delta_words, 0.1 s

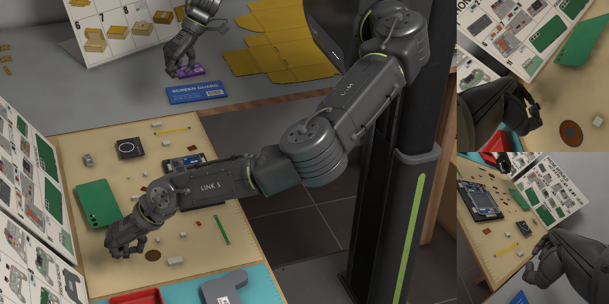R -121 956 1553, 0 100 0, -78 0 -63, 7, tips 15 25 91, 15 54 91, 6 36 62, -8 34 55, -18 33 50. L -208 1052 1022, -1 100 0, 100 1 2, 2, tips 15 -28 91, 15 -50 92, 5 -36 59, -8 -34 52, -18 -34 47. Base. Camera 1084, 0 61 79, 100 0 0

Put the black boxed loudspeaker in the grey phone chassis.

R right 0 close 1m500500500r500500500l500500499 L right 15 up 5 away 56 tipaway 2 ccw 3 tipleft 2 close 2t500497499i500502499m500500501r500500500l500500500 B500500500
